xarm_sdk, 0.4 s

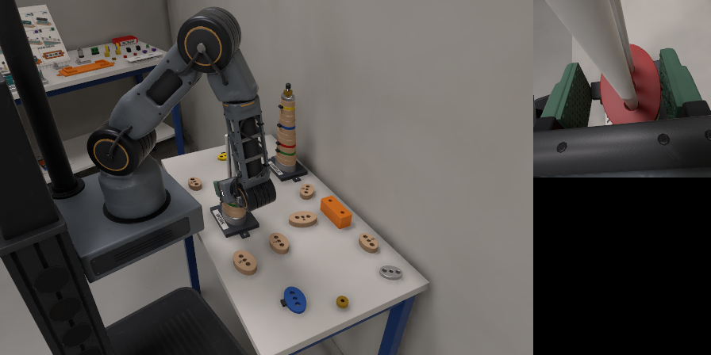R 295 -52 125, 19 87 -45, 98 -21 2, 62. Base. Camera -155 -781 723, 51 65 -56, 79 -62 0
arm.set_servo_cartesian([294.9, -51.6, 124.7, 178.1, -63.2, 79.8])
arm.set_gripper_position(562)
base.move(0.0, 0.0, 0.0)

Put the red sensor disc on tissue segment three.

arm.set_servo_cartesian([294.8, -51.5, 123.8, 178.7, -63.0, 79.1])
arm.set_gripper_position(670)
